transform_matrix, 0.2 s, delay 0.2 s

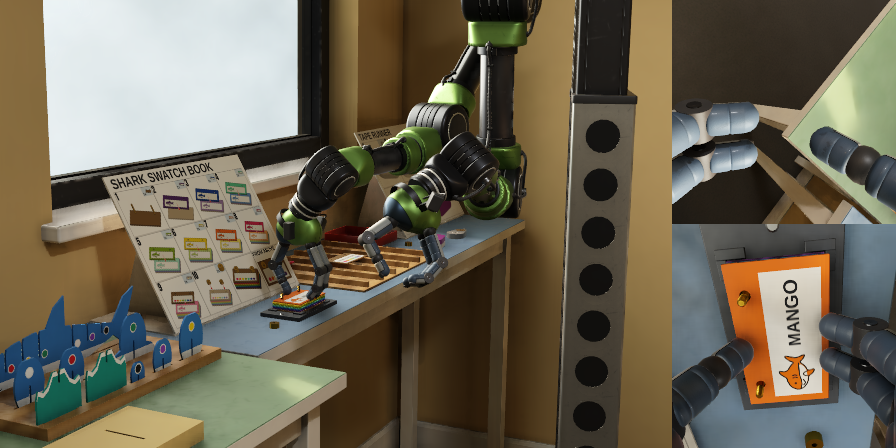R 429 292 801, -1 0 -100, -96 27 1, 39, tips 0 -27 145, 12 29 147, -12 29 147. L 198 641 908, 14 50 -85, 87 35 34, 27, tips 0 23 129, 12 -22 131, -12 -22 131. Base. Camera -15 2164 1270, 19 -97 -18, -98 -20 0
right matrix: -0.269 -0.963 -0.014 0.429 -0.963 0.269 0.003 0.292 0.001 0.014 -1.000 0.801; gripper: 0.039; thumb: 0.000 -0.027 0.145; index: 0.012 0.029 0.147; middle: -0.012 0.029 0.147
left matrix: -0.468 0.873 0.138 0.198 0.792 0.346 0.504 0.641 0.392 0.345 -0.853 0.908; gripper: 0.027; thumb: 0.000 0.023 0.129; index: 0.012 -0.022 0.131; middle: -0.012 -0.022 0.131
base: 0.000 0.000 0.000

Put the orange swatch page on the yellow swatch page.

right matrix: -0.269 -0.963 -0.014 0.429 -0.963 0.269 0.003 0.293 0.001 0.014 -1.000 0.801; gripper: 0.045; thumb: 0.000 -0.032 0.146; index: 0.012 0.032 0.147; middle: -0.012 0.032 0.147
left matrix: -0.469 0.872 0.139 0.198 0.792 0.345 0.504 0.641 0.391 0.347 -0.852 0.908; gripper: 0.028; thumb: 0.000 0.023 0.130
